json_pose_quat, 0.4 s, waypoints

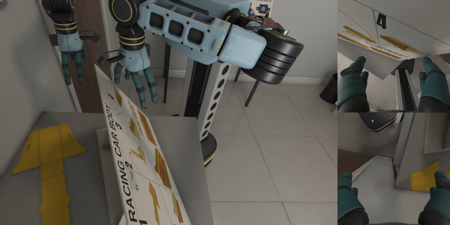R 520 -107 958, 4 5 -100, 46 88 7, 112, tips 19 -87 119, 19 85 119, -19 85 119, -19 -85 119. L 453 142 1004, 0 0 -100, 0 -100 0, 112, tips 19 66 131, 19 -66 131, -19 -66 131, -19 66 131. Base. Camera 699 518 1361, -51 -49 -71, -74 67 8
{"right": {"position": [0.520, -0.107, 0.958], "rotation": [0.015, 0.238, 0.971, 0.031], "gripper": 0.112, "thumb": [0.019, -0.087, 0.119], "index": [0.019, 0.085, 0.119], "middle": [-0.019, 0.085, 0.119], "ring": [-0.019, -0.085, 0.119]}, "left": {"position": [0.453, 0.142, 1.004], "rotation": [0.000, -1.000, 0.000, 0.001], "gripper": 0.112, "thumb": [0.019, 0.066, 0.131], "index": [0.019, -0.066, 0.131], "middle": [-0.019, -0.066, 0.131], "ring": [-0.019, 0.066, 0.131]}, "base": [0.000, 0.000, 0.000]}

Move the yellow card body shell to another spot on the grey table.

{"right": {"position": [0.575, -0.076, 0.868], "rotation": [0.038, 0.443, 0.893, 0.065], "index": [0.019, 0.086, 0.118], "middle": [-0.019, 0.086, 0.118], "ring": [-0.019, -0.086, 0.118]}, "left": {"position": [0.453, 0.142, 1.005]}}
